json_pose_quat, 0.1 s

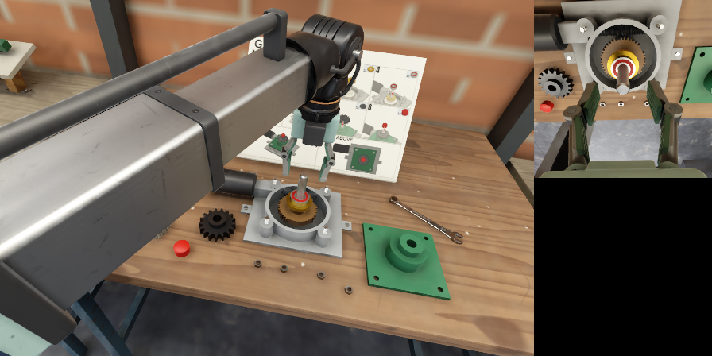R 774 31 141, 0 0 -100, 52 -86 0, 58. Base. Camera 384 -172 512, 59 44 -68, 64 -76 6
{"arm": {"position": [0.774, 0.031, 0.141], "rotation": [0.000, -0.963, -0.268, 0.000], "gripper": 0.058}, "base": [0.000, 0.000, 0.000]}

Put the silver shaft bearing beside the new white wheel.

{"arm": {"position": [0.774, 0.031, 0.095], "rotation": [0.000, -0.963, -0.268, 0.001]}}
